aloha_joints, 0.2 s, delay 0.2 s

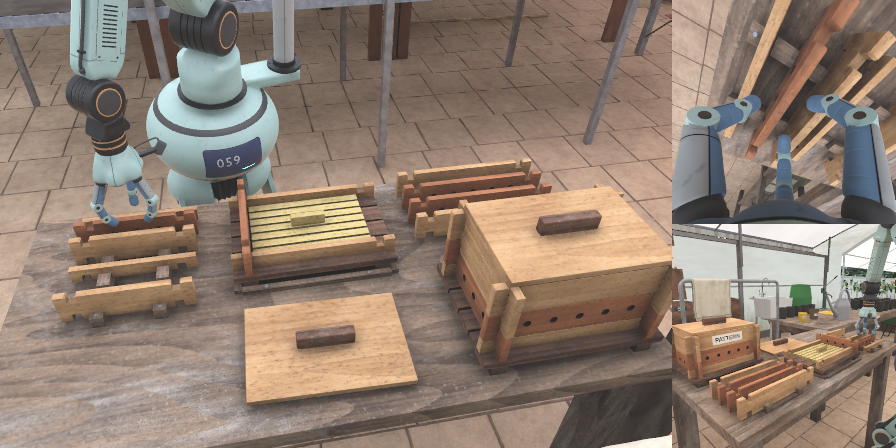R joints 47 23 131 18 21 -46, 227 -269 87, 1 0 -100, 96 -29 1, 60, tips 0 -38 146, 32 19 146, -33 19 147. Torso joints 272. Base. Camera 1187 -293 775, -68 35 -64, 46 89 -1
[0.822, 0.399, 2.289, 0.309, 0.365, -0.808, 0.42, 0.000, -0.038, 0.146, 0.032, 0.019, 0.146, -0.033, 0.019, 0.147, 0.272, 0.000, 0.000, 0.000]

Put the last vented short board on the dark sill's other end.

[0.807, 0.476, 2.294, 0.375, 0.281, -0.865, 0.17, 0.000, -0.018, 0.147, 0.016, 0.009, 0.147, -0.015, 0.009, 0.147, 0.272, 0.000, 0.000, 0.000]
